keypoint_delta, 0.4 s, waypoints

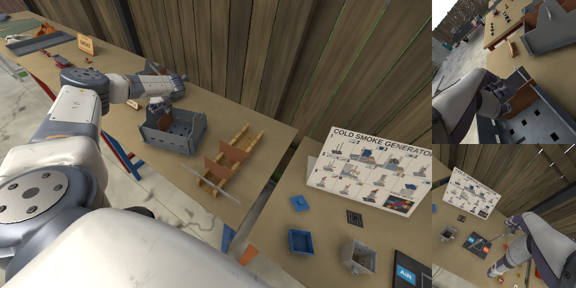R 563 210 -69, 0 100 0, 54 0 84, 96, tips 15 -12 123, 21 106 124, 4 106 125, -13 107 122, -28 104 102. L -260 568 692, -7 100 6, 88 9 -46, 18, tips 15 -31 124, 21 -63 125, 4 -63 126, -13 -64 122, -28 -66 109. Head 33 50. Camera 717, 0 77 64, 100 0 0

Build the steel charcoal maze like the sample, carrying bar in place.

R500500500500500500500500500 L576438455484499487508500503t500500500i500499500m500500500r500500500l500500501
